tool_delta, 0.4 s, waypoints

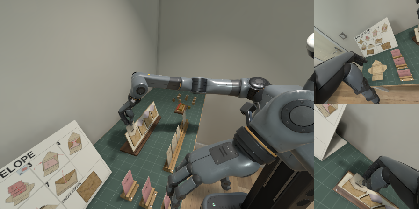R -127 487 645, 23 97 -10, -92 25 31, 0, tips 17 40 123, 24 52 124, 6 51 124, -14 42 56. L 104 309 194, 0 100 0, 100 0 7, 96, tips 17 13 122, 29 -106 123, 6 -107 125, -18 -107 121. Base. Camera 644, 2 49 87, 100 -4 0

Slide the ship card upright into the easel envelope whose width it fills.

R499498514502500500500t500499500i500501500m500501500r500500500 L500501500500500500500 B500500500
